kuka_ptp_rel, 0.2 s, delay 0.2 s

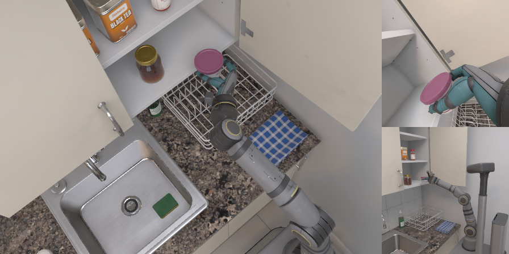R joints -7 7 1 63 118 -54 -36, 586 -62 1487, 99 -2 -16, -2 -100 -5, 63, tips 12 0 105, 18 76 107, 4 75 105. Torso joints 594. Camera 125 277 2341, 38 -20 -91, -63 -77 -9

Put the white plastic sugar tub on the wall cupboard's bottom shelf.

PTP_REL {A1 3.47, A2 8.19, A3 3.28, A4 -10.20, A5 6.15, A6 2.00, A7 -7.71}
GRIP(48.0)
